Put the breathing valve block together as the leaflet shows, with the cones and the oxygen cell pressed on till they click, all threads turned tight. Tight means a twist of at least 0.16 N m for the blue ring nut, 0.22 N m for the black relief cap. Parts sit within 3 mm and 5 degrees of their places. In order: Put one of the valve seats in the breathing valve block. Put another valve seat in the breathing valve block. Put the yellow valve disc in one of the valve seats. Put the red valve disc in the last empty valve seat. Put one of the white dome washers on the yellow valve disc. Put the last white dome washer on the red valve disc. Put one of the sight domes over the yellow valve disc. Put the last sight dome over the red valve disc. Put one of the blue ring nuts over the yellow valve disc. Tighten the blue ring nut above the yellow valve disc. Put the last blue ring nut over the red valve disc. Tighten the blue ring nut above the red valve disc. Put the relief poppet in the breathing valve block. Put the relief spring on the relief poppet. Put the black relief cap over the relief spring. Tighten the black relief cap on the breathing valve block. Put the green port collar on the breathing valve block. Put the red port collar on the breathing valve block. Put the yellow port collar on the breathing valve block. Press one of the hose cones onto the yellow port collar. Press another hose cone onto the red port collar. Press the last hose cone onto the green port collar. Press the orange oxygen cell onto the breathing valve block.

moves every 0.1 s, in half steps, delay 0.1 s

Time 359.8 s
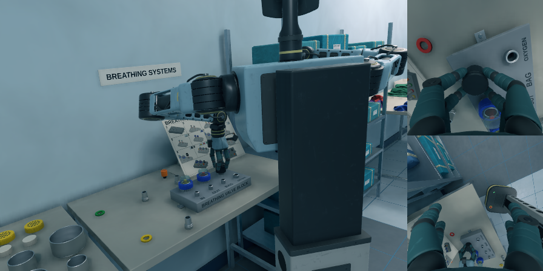C515 R610560559500600500528500404112t519434631i519566631m481566631r481434631e672517516 L512614544500600500511500401024t519520630i519479630m481480631r481520631e456537497

L501498499500654500500
L501498499500628500500e504488507
L501498499500580500500
L501496499500536500500
Li501521492m501521491r501479492
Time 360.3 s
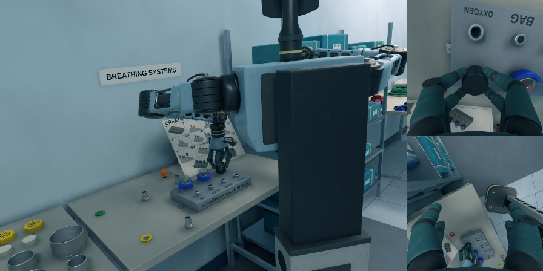C515 R610560559500600500528500404112t519434631i519566631m481566631r481434631e672517516 L512614544500600500430500429024t519520630i519479630m481480630r481520631e456535498

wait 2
Lt499490497i501516494m501516494r501484494
Lt500497499i500505498m500506498r500494498
Lt500501500i500499500m500499500r500501500
Lt500503500i500497500m500497500r500503500
L501498496t500505500i500495500m500495500r500504500
Lt499506500i500494500m500493500r500505500
